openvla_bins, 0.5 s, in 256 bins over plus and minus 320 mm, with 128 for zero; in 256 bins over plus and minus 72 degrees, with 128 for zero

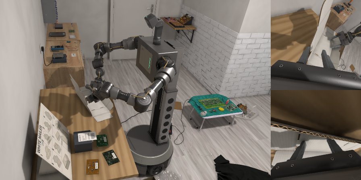R -353 51 1972, -26 96 7, 92 27 -29, 70. L -333 58 1663, -52 17 84, 68 -51 53, 40. Base. Camera 1139, 8 -84 -53

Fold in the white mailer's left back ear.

128 128 127 139 131 125 162 130 127 122 130 129 126 93 128 128 128
